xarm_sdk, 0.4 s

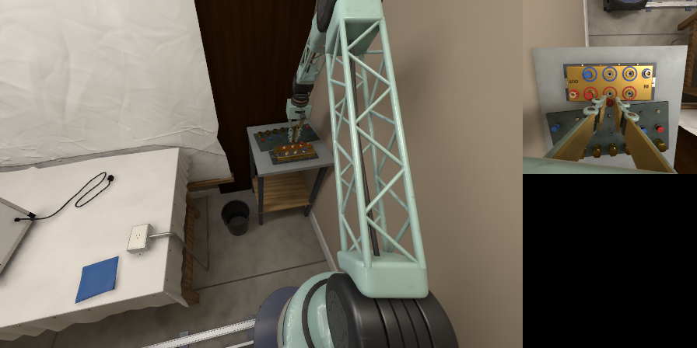R 916 -188 107, 2 -1 -100, 16 99 0, 18. Camera 55 194 859, 63 -13 -77, -20 -98 0
arm.set_servo_cartesian([915.6, -188.2, 107.5, -179.9, 1.4, 171.0])
arm.set_gripper_position(87)

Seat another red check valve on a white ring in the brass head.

arm.set_servo_cartesian([901.8, -187.8, 99.7, -179.9, 0.0, 170.9])
arm.set_gripper_position(60)
